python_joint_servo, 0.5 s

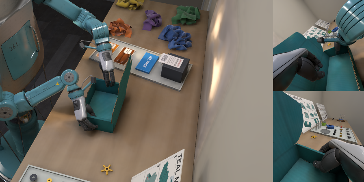R joints 24 0 -39 97 -35 -100 123, 513 -125 896, 57 12 -81, 14 -99 -5, 5, tips 15 37 122, 21 57 124, 4 58 124. L joints 48 25 -46 106 46 -66 7, 507 34 994, 13 -16 -98, -65 73 -21, 12, tips 15 -33 124, 21 -60 125, 4 -60 125. Torso joints 356. Base. Camera 838 -803 1883, -16 68 -72, 95 30 7
right.servo_j([0.419, 0.001, -0.681, 1.689, -0.617, -1.753, 2.147])
right.gripper.move(0.005)
right.move_thumb(0.015, 0.037, 0.122)
right.move_index(0.021, 0.057, 0.124)
right.move_middle(0.004, 0.058, 0.124)
left.servo_j([0.833, 0.443, -0.798, 1.855, 0.807, -1.158, 0.114])
left.gripper.move(0.012)
left.move_thumb(0.015, -0.033, 0.124)
left.move_index(0.021, -0.060, 0.125)
left.move_middle(0.004, -0.060, 0.125)
torso.move(0.356)
base.move(0.000, 0.000, 0.000)

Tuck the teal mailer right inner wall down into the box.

right.servo_j([0.353, 0.047, -0.715, 1.733, -0.684, -1.637, 2.257])
right.gripper.move(0.000)
right.move_thumb(0.016, 0.051, 0.117)
right.move_index(0.021, 0.046, 0.120)
right.move_middle(0.004, 0.051, 0.122)
left.servo_j([0.899, 0.322, -0.863, 1.637, 0.964, -1.002, -0.201])
left.gripper.move(0.000)
left.move_thumb(0.015, -0.036, 0.123)
left.move_index(0.021, -0.057, 0.124)
left.move_middle(0.004, -0.058, 0.125)
